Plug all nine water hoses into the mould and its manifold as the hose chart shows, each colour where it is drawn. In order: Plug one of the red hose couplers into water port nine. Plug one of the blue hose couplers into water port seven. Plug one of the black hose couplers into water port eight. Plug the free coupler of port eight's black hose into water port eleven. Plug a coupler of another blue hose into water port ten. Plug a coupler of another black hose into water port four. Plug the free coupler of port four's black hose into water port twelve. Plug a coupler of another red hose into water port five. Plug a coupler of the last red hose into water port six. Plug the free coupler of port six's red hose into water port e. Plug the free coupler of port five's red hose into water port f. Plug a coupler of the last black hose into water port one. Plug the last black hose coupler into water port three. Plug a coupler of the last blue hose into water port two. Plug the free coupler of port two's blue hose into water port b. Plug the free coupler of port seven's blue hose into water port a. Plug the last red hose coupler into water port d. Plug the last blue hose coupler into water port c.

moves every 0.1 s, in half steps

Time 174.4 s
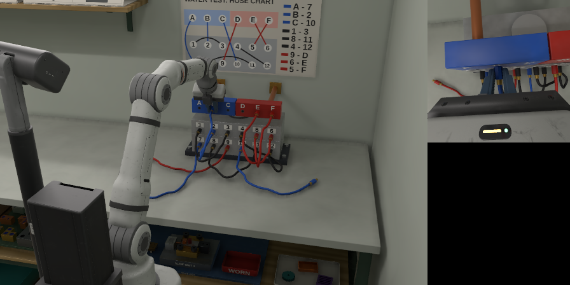C526 R501667668512586549597500477015e459606554

R500500500
R500498496
R500498496
hold
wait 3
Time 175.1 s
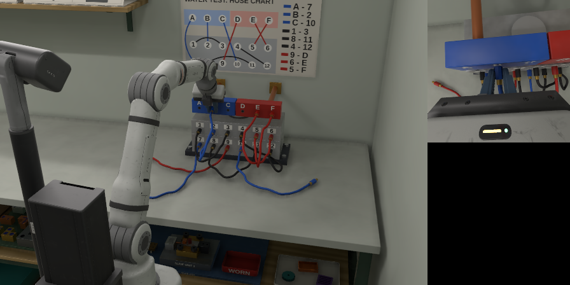C526 R501667668512585551597500477016e458605552

R501498497500500500520
R500498500
hold
R499496498
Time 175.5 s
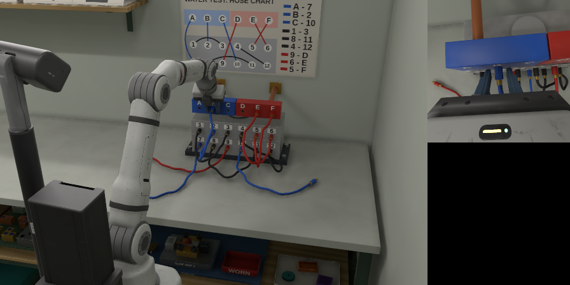C526 R501667668512585551597500477035e458605552

R492480484500496500500
R478464466500490500500
R449464443500476500500
R421478429500460500500
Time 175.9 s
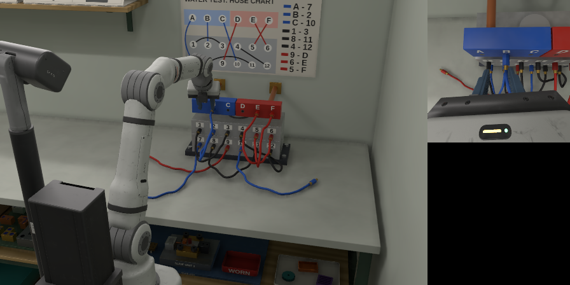C526 R495661661508585552599500486036e455601545

R404500421501448502500
R396522419501442502500
R397540421498442501500
R397552421498444501500
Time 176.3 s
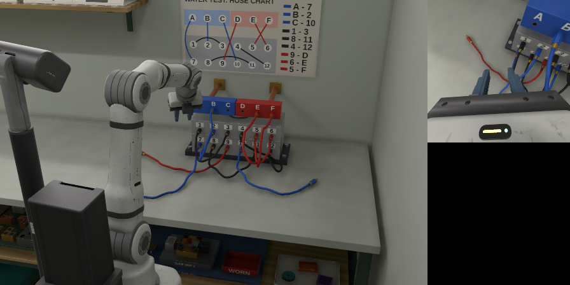C526 R474664644487585551597500526036e448596529

R403562422498446501500
R405566423500446500500
R408570424500446500500
R411572424498444501500
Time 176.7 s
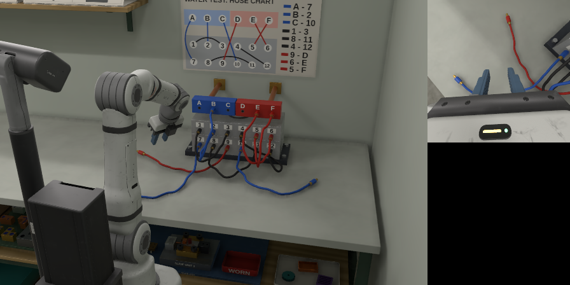C526 R451680626466585541576499565036e444595520

R411574424498442501500
R411574424498442501500
R413574423498442501500
R417576427499444503500
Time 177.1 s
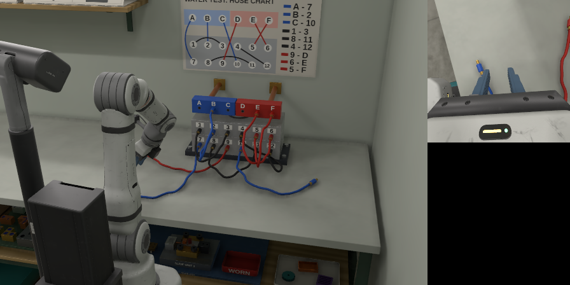C526 R431697610452585522541500591036e443595520

R429576438501452502500
R445570452500462500500
R468556468500476500500
R486540485500488500500
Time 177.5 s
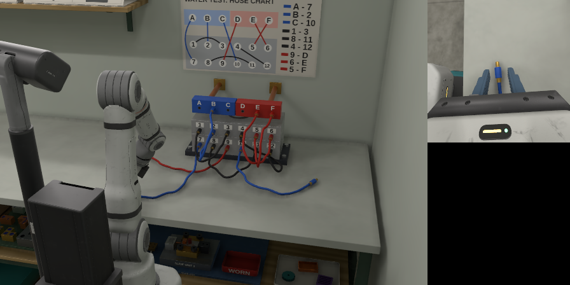C526 R421710601448585510519500598036e443596528

R494520494
R499506498
hold
hold
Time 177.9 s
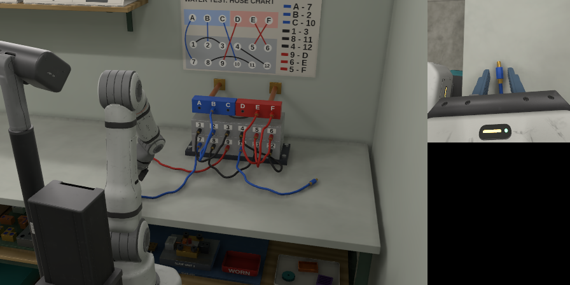C526 R420712600448585509517500599036e443596530

R500510500498500501497
R498518501
R499522503500500500497
R500520500502500499497
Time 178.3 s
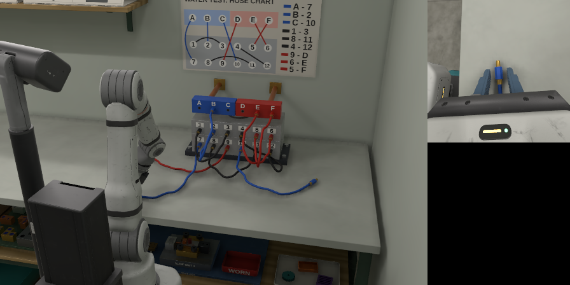C526 R420716601448585509517500599032e444597533

R500516500
R498512501500500500500
hold
hold
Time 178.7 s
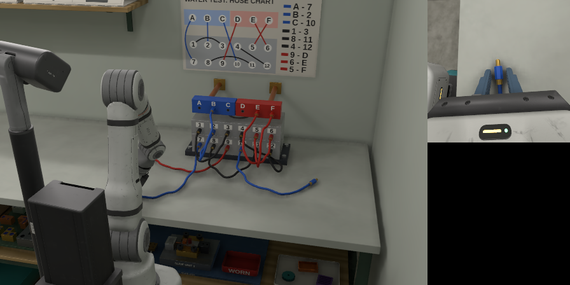C526 R420718601448585509517500599030e444597535

R500504500500500500470
hold
hold
hold
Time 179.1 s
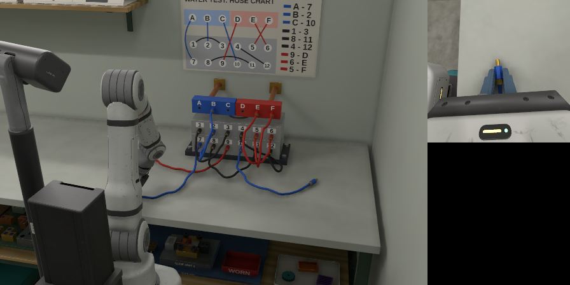C526 R420718600447585509517500599016e444597535

hold
hold
R504482507499504498500
R512460516499512498500
R529442531500528500500
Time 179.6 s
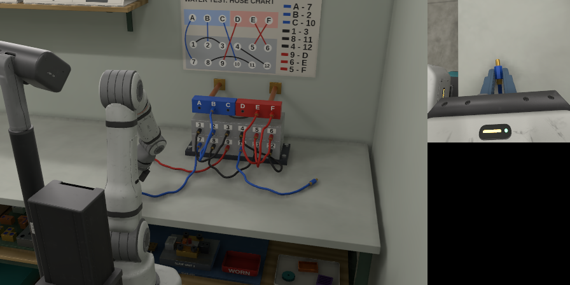C526 R422712603449585512523500597015e444596531

R547434548500542500500
R558436560500550500500
R560442564500554500500
R562444567500556500500
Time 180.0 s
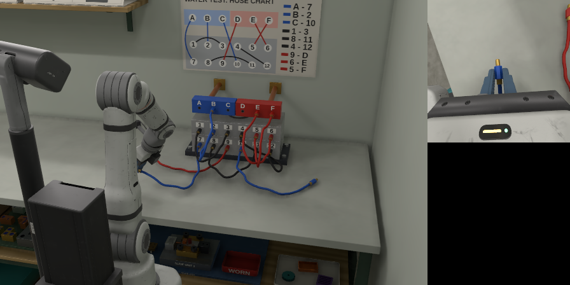C526 R435699616457585530558501581015e444595524

R566444569500556500500
R569444570500556500500
R571444571501556497500
R575442573501554497500
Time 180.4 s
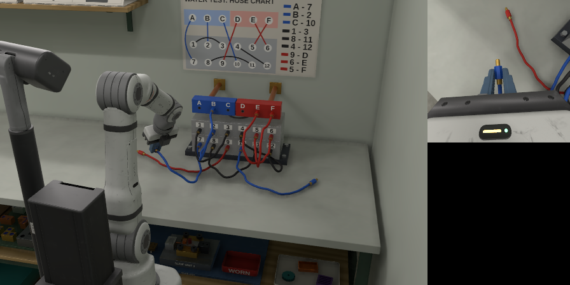C526 R451686631473585545586500551015e444595523

R579442575500556500500
R582442576500556500500
R584442572500556500500
R584446567500556500500
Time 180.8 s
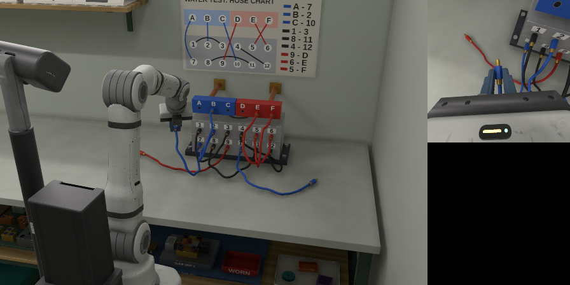C526 R469674647493585552599500512015e447596529

R584450565502556499500
R575462566502548499500
R562476563500538500500
R541494552500524500500
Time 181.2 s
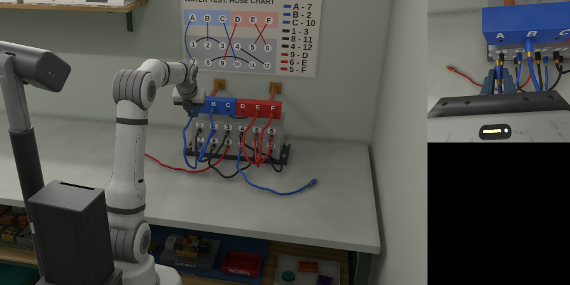C526 R484667660510585552598501479015e450599540

R521504536502512499500
R508504516
hold
hold
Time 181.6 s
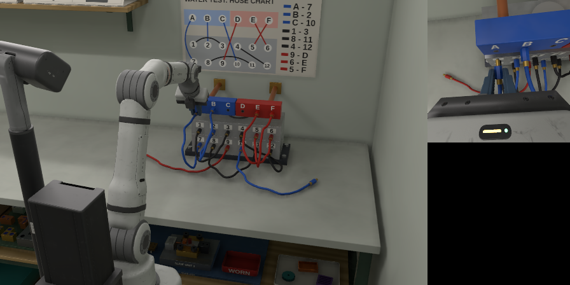C526 R486667663512585552597500476015e452601545

hold
hold
R499496510
R500494519
R501498521
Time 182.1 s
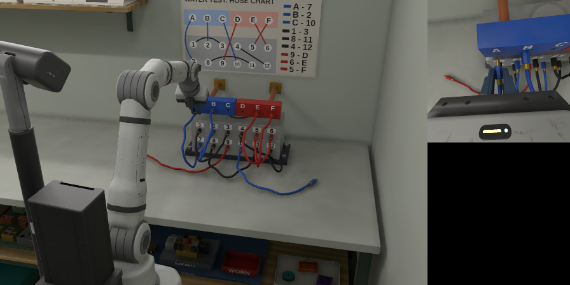C526 R486667666512585552597500476015e452602547

R503500515
R503498512
R502498511
R503500512
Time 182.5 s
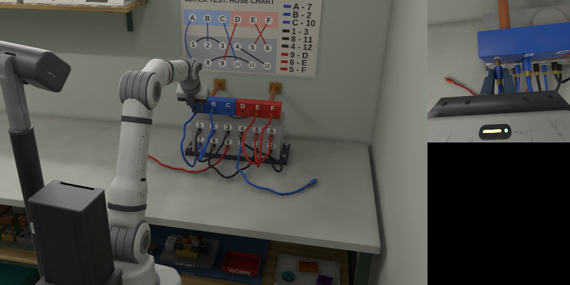C526 R487667668512585552597500476015e453603549

R501500513
hold
hold
hold
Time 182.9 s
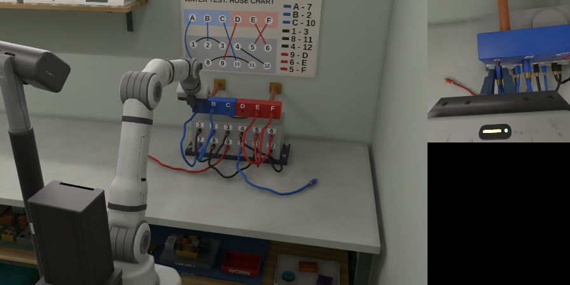C526 R487667669512585551597500476015e453604551

hold
R502500518
R505500526
R505500530
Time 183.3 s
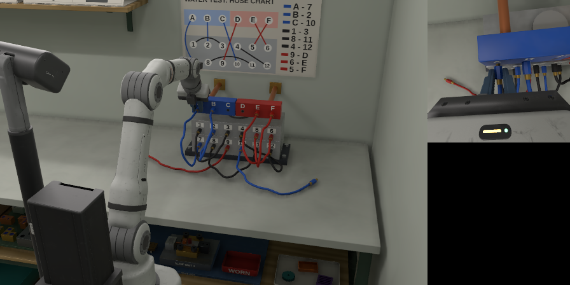C526 R487667670512586550597500476015e453604552

R506502534
R506502534
R507502536
hold
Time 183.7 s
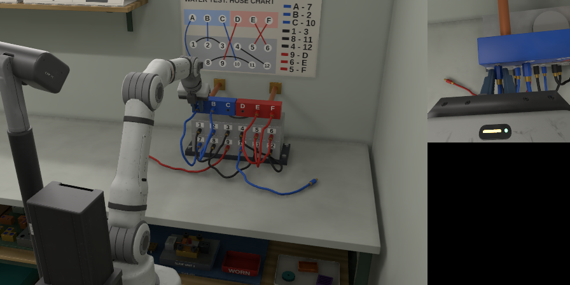C526 R487667671512587549597500476015e454605554

R505502530
R504502517
R500502504506500498506
R499500498
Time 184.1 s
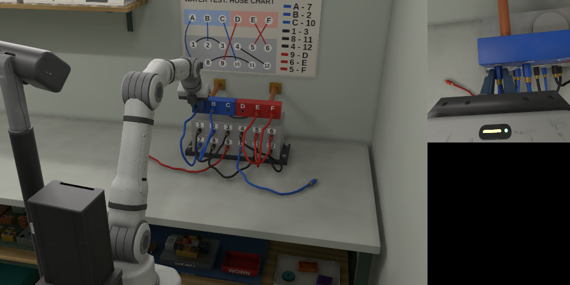C526 R487667671512585551597500476015e454605553

R497500495
R498500494
hold
hold
hold
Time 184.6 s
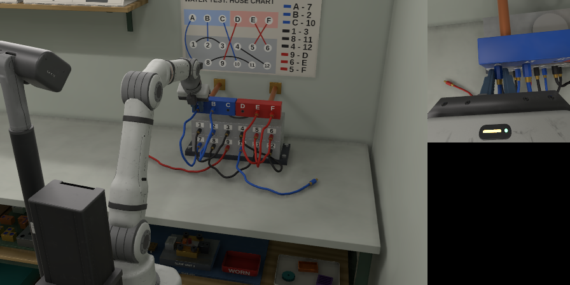C526 R487667671513585552597500476016e453604552

hold
R497500495500500500520
R498500497
hold
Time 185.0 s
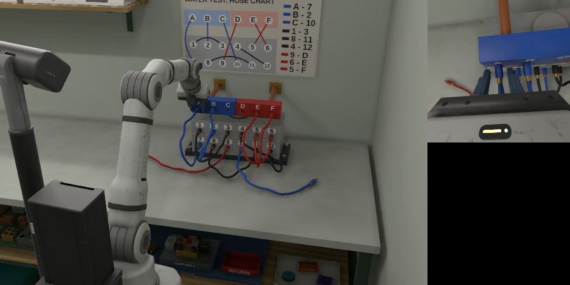C526 R487667671513585552597500476036e453604551

R500498500498498501500
R491480489498496501500
R478464481500492500500
R441470486502476499500
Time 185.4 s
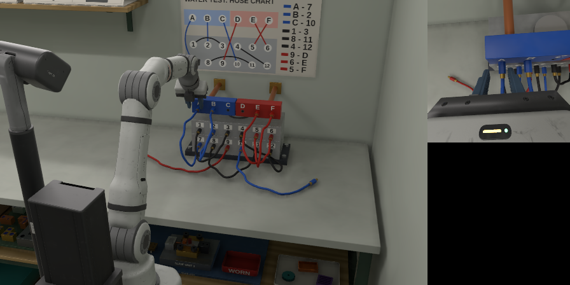C526 R483662668510585552598500482036e452603549

R405492499500460500500
R391526515500452500500
R391554523500450500500
R398576523498450501500
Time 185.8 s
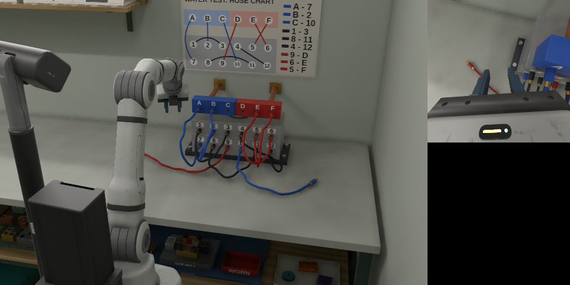C526 R460669672491585552599500517036e449603550

R405584523500452500500
R413592523501454502500
R416594525501454502500
R421598525500452500500
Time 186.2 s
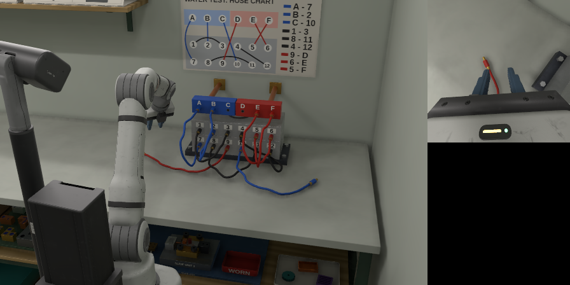C526 R441689677474585546587500550036e447608561

R424596523500450500500
R438590518501456502500
R454582513501468502500
R474562507500482500500
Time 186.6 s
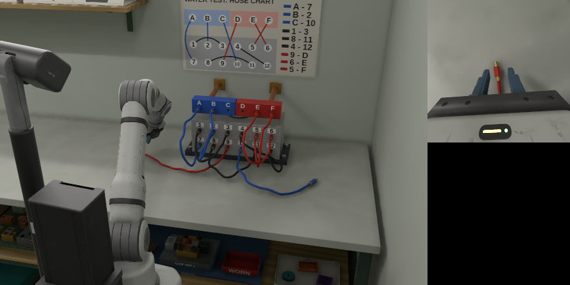C526 R429709681462585536569500573036e445618574

R488540503500492500500
R497520499
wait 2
R500498500
hold
